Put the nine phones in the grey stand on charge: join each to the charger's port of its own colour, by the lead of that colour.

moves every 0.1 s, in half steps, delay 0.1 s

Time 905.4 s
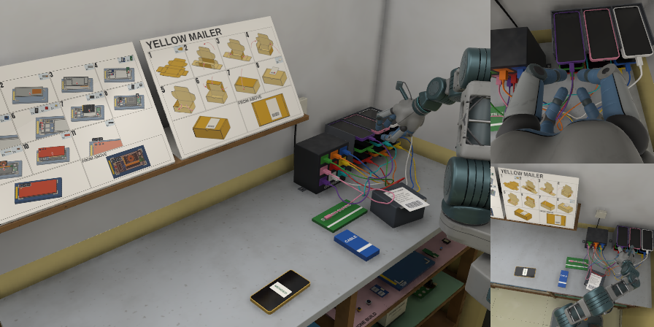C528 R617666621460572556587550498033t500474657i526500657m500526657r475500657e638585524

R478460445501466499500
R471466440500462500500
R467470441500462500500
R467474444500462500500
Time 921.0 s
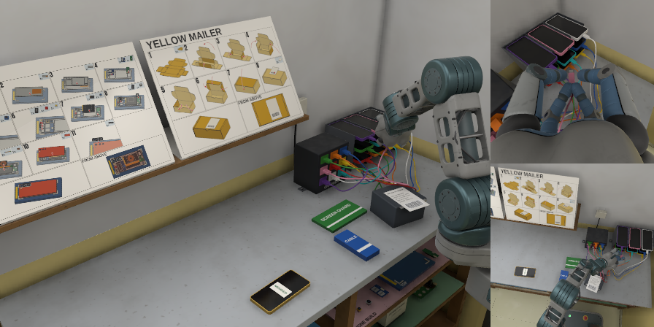C528 R617666611523553582559559445016t500474657i526500657m500509656r491500656e610585504

R515502526503530500500
R516500524501520499500
R518500524501512499500
R519500521
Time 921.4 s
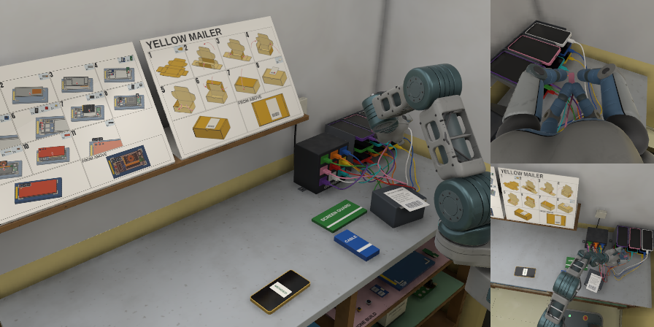C528 R621666616539552576547560435016t500474657i526500657m500509656r491500656e604591512

R520500520
R522500518
R520500520
R517500519
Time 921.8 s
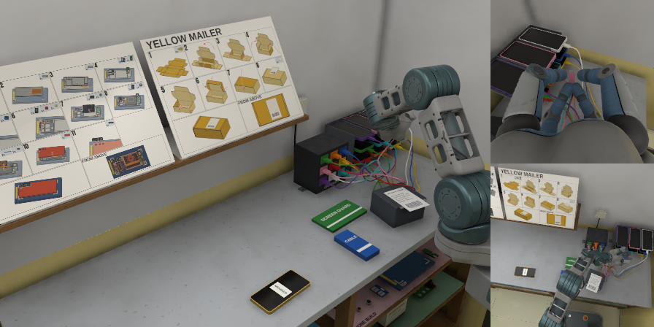C528 R625666620541551575545560434016t500474657i526500657m500509656r491500656e606593515

R519498518
R516498515
R512500511
R505500506
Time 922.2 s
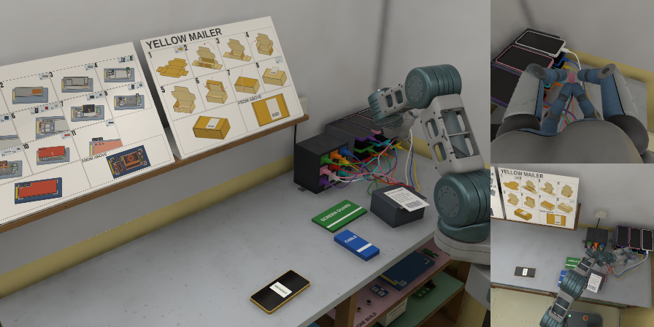C528 R629666624541551575545560434016t500474657i526500657m500509656r491500656e608593518

hold
hold
hold
hold
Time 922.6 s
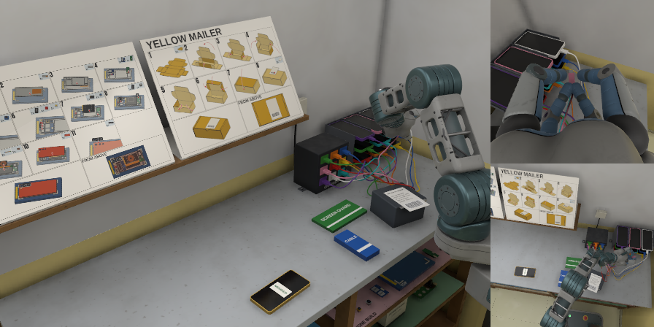C528 R630666625541551576545560434016t500474657i526500657m500509656r491500656e608594519

hold
hold
R509500508499500501500m500483490
R517500517
R523500523
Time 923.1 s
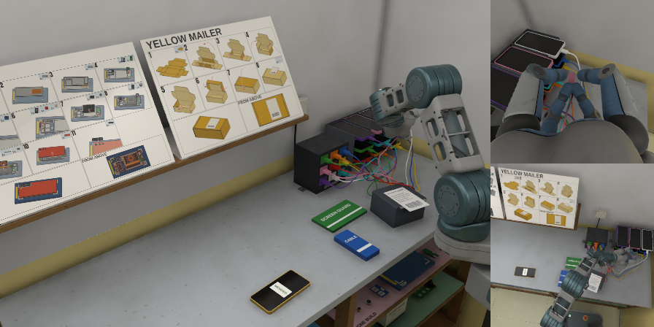C528 R630666625541551575545560434016t500474657i526500657m500509656r491500656e609593519

R520500520r517500489
R519500518m500483489
R520500520
R520500520
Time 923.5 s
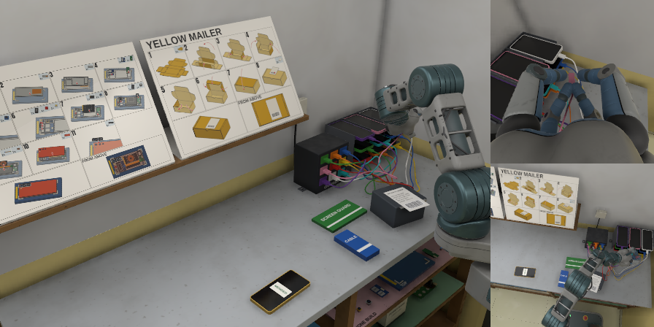C528 R634666630541552575545560434016t500474657i526500657m500509656r491500656e611594522

R519500518
R512498511
hold
hold
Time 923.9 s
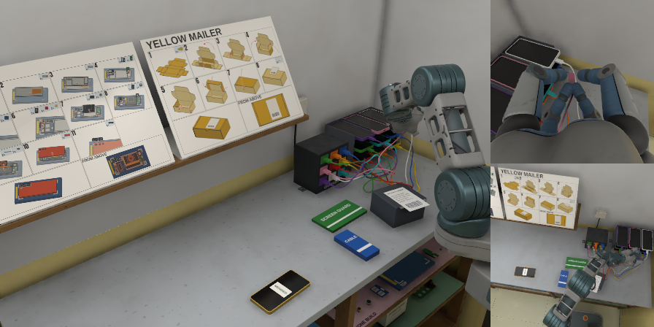C528 R638666633541552575545560434016t500474657i526500657m500509656r491500656e613595525

hold
hold
R508500509
R516502515
R522502518
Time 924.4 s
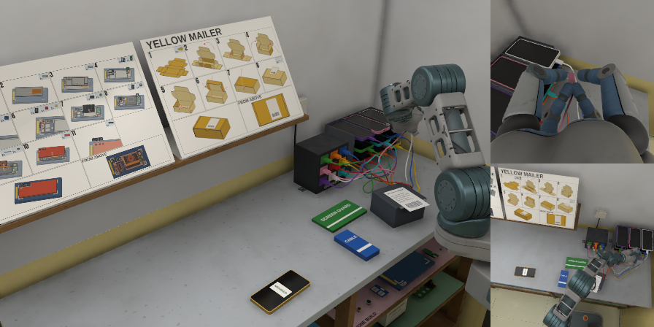C528 R639666634541552575545560434016t500474657i526500657m500509656r491500656e613595525

R522500518
R520498517
R519500518
R519500518
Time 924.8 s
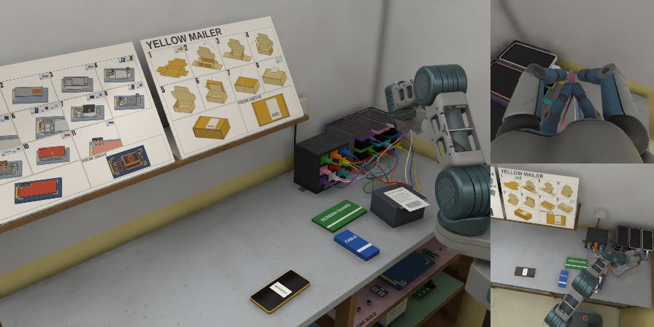C528 R643666637541552575545560434016t500474657i526500657m500509656r491500656e616596528

R519500518
R512500511
hold
hold
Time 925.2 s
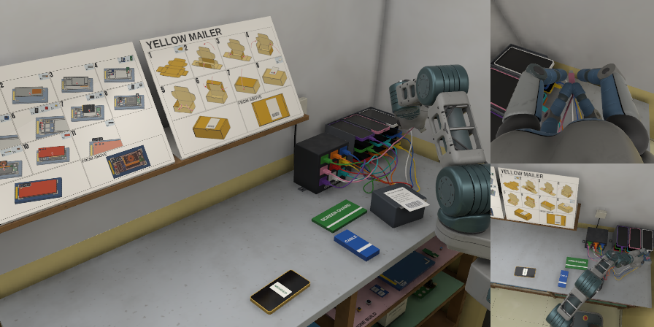C528 R647667641541552575545560434016t500474657i526500657m500509656r491500656e618597531

hold
hold
R498498494500492500500
R495498488499482501500
R497500484497474503500
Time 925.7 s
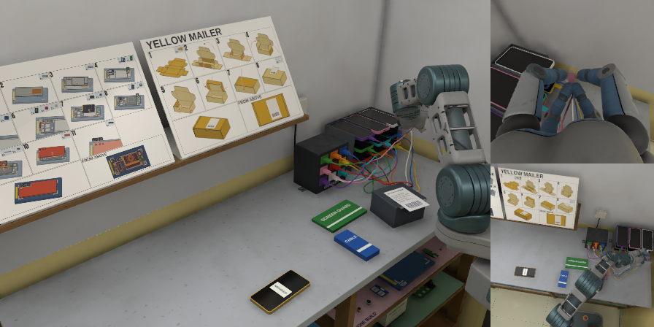C528 R646666641539552576546560435016t500474657i526500657m500509656r491500656e619596530

R495500483494470502500
R493500483494468502500
R493498483496468501500
R493498483496468501500
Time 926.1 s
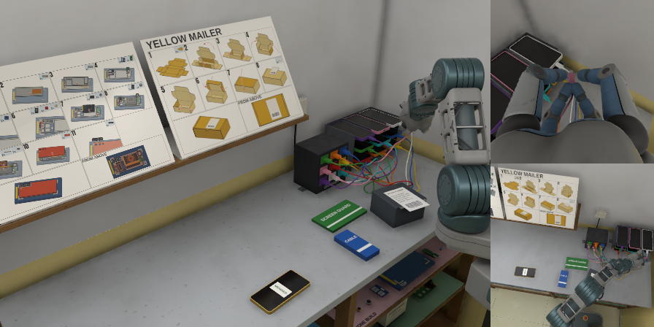C528 R644666637522555581558559444016t500474657i526500657m500509656r491500656e625591525

R494500484494468502500
R495502488494468502500
R495504494493468501500
R496506496493468501500
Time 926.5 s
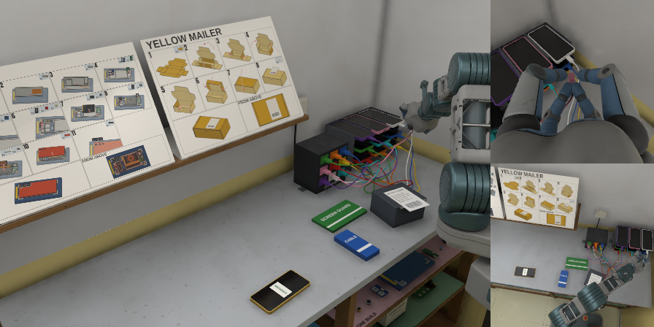C528 R642666634503557582569558457016t500474657i526500657m500509656r491500656e632587522

R496506498494468500500
R497506497494468500500
R497506497494468500500
R496506498493468498500
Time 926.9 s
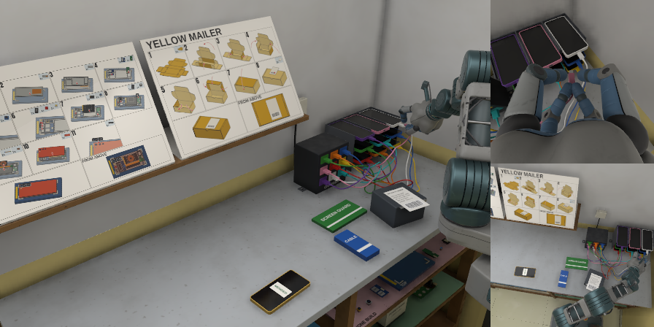C528 R641668633485561578578556471016t500474657i526500657m500509656r491500656e640587525

R496508498493466498500
R496506498493466498500
R496508501493468498500
R487514509493470498500
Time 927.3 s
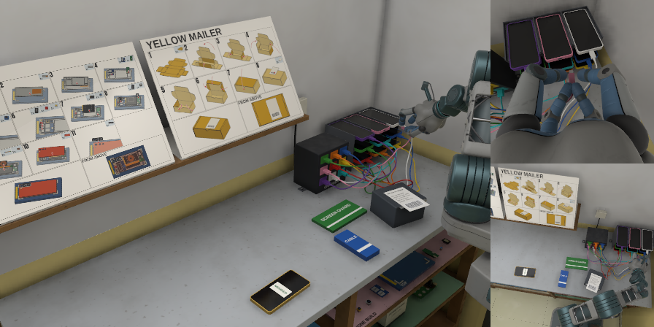C528 R639669632469565569584553488016t500474657i526500657m500509656r491500656e647589530

R478522520495472497500
R479522524495478497500
R482518522495484497500
R488512513496490498500
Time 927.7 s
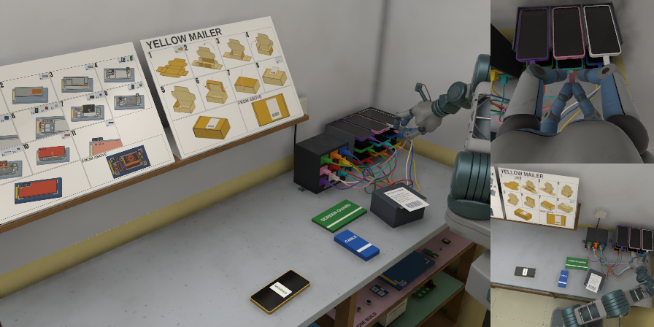C528 R635673636457569558586551502016t500474657i526500657m500509656r491500656e652594538

R493506507499494499500
R497502503
hold
hold
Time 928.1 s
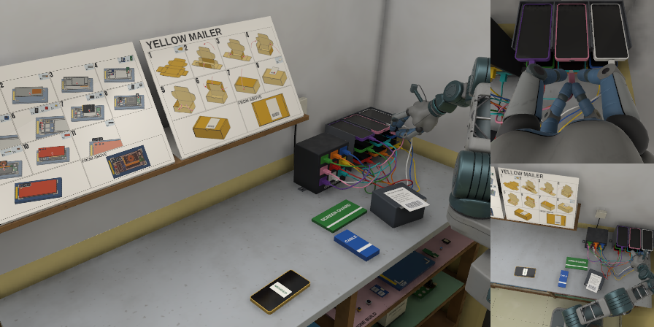C528 R633675637455571555586550506016t500474657i526500657m500509656r491500656e653596542

hold
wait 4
R493502504504504496500
R488504508508506491500
R484506509509506486500
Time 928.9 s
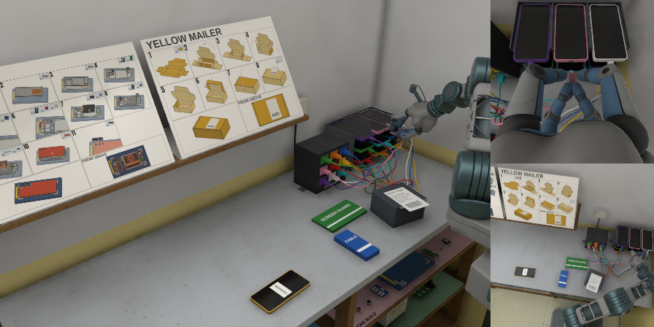C528 R633675638458570557587548505016t500474657i526500657m500509656r491500656e652596541

R485506510509508489500
R488506511507506493500
R491502511504502499500
R492502509
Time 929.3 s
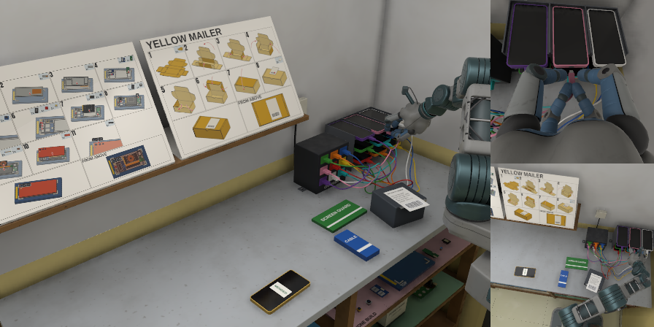C528 R630677641464569563591542505016t500474657i526500657m500509656r491500656e646595540

R494500508
R494498505
hold
hold
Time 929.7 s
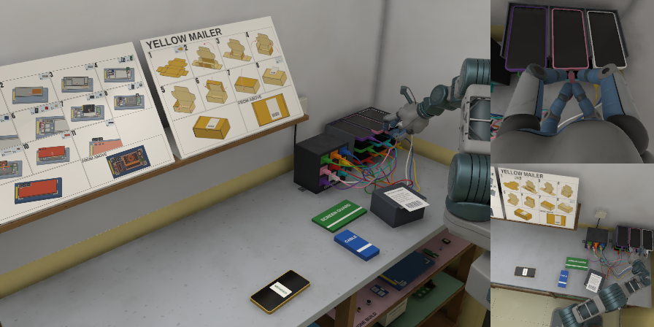C528 R629677642464569563590543504016t500474657i526500657m500509656r491500656e646596541

R496500504
hold
hold
hold
R499498499
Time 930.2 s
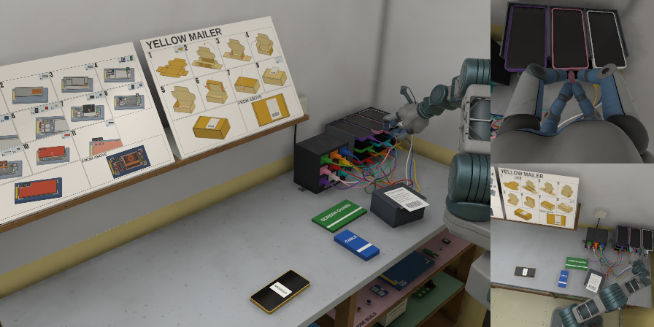C528 R629677642464569563590543504016t500474657i526500657m500509656r491500656e646596541

R502498496503500500500
R503500495505500503500
R503500495507500505500
R501500499504500504500
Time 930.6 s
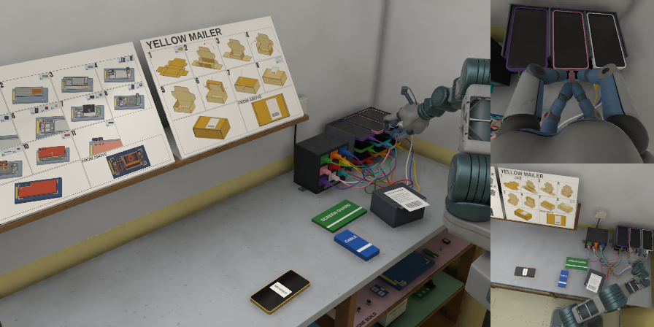C528 R629676641463567564590544506016t500474657i526500657m500509656r491500656e646596540

R497498503
R497498505
R496500504
hold
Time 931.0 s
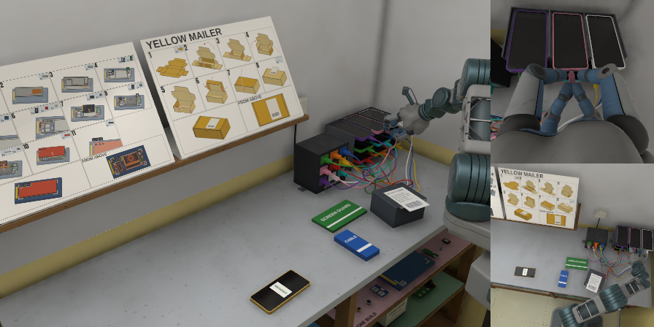C528 R629676642462566565589545506016t500474657i526500657m500509656r491500656e647596540

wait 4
R496498504
hold
R494500505
R493500504
